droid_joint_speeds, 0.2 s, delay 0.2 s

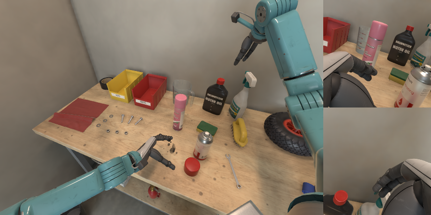R joints 61 55 -13 88 28 -108 60, 505 -555 374, 22 9 -97, 40 -92 0, 54, tips 15 12 124, 21 82 125, 5 82 126. L joints 51 16 -86 98 18 -24 102, 362 -177 128, -28 -81 -51, -94 35 -5, 96, tips 15 12 123, 21 -106 124, 4 -106 125. Torso joints 436. Camera 110 -33 601, 70 -30 -66, -39 -92 0

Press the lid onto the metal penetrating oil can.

[0.00, 0.00, 0.00, -0.01, 0.00, 0.00, 0.00, 0.43, 0.000, 0.000, 0.000, 0.000, 0.000, 0.000, 0.000, 0.000, 0.000, 0.12, -0.27, -0.28, -0.40, 0.21, 0.20, -0.13, 0.00, 0.000, 0.000, 0.000, 0.000, 0.000, 0.000, 0.000, 0.000, 0.000, 0.000]
